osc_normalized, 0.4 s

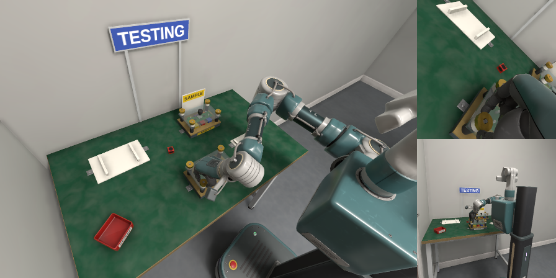R 393 156 872, 1 0 -100, 100 -2 1, 11, tips 10 29 124, 17 65 126, 7 45 63, -10 43 56, -22 42 51. Base. Camera 212 425 1460, 39 -54 -75, -73 -68 12

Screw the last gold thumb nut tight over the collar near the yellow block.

[0.000, -0.005, -0.002, 0.002, -0.001, 0.008, 0.59, 0.007, -0.053, 0.002, 0.001, 0.048, 0.003, 0.000, -0.007, 0.012, 0.000, -0.003, 0.011, 0.000, 0.000, 0.000, 0.000, 0.000, 0.000]
